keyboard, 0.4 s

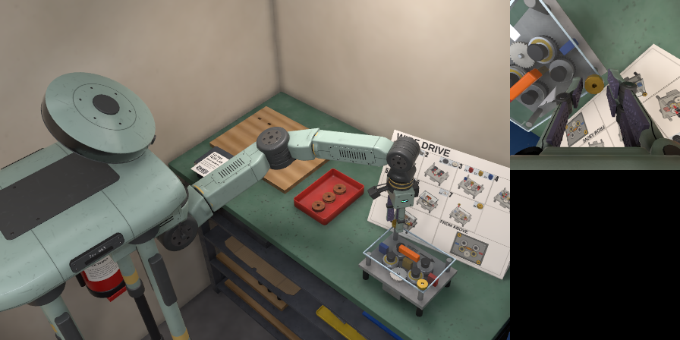R 276 1197 1090, 0 100 0, -10 0 99, 36. Camera 1335, -7 66 75, 99 10 0

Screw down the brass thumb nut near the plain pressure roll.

> r1 q47
